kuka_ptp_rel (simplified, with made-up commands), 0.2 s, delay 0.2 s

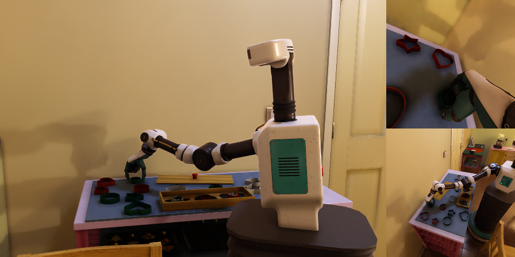R joints 68 22 40 20 -68 -16, 700 -449 31, 0 1 -100, 100 -3 0, 40, tips 15 9 125, 15 84 126, 6 43 74, -10 40 66, -22 39 60. Torso joints 270. Base. Camera 15 1090 532, 25 -95 -16, -97 -26 0

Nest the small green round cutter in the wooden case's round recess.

GRIP(13.7)
SET_thumb({thumb_x 0.0, thumb_y -5.6, thumb_z 0.2})
SET_index({index_x 0.0, index_y 1.2, index_z 0.1})
